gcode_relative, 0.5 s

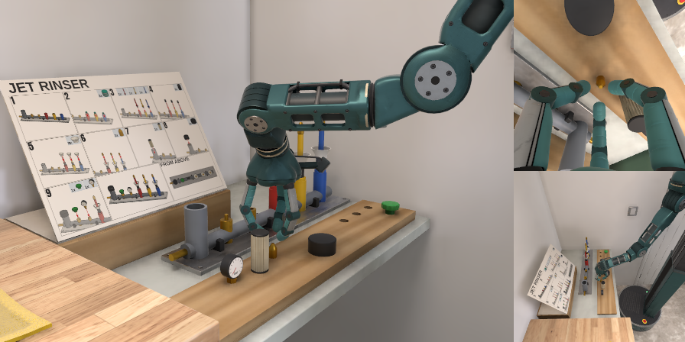R 434 226 54, 0 0 -100, -62 78 0, 28, tips 0 -23 153, 19 11 152, -19 11 152. Base. Camera -284 673 382, 84 -48 -25, -50 -87 0

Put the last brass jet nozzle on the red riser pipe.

G91 G1 X-2.5 Y0.1 Z-31.8
